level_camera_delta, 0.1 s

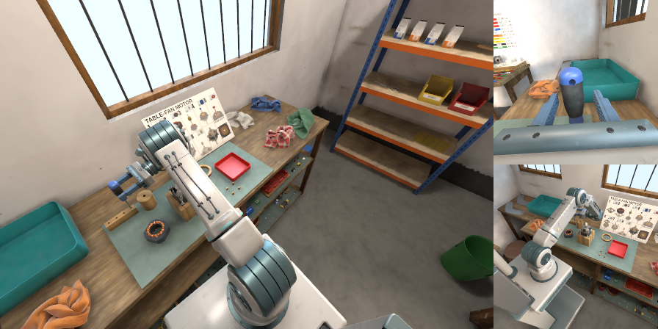R -479 617 441, -67 12 -74, -74 0 67, 58. Base. Camera 781, 0 73 68, 100 0 0

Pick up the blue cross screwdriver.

R499502497516498485500 B500500500
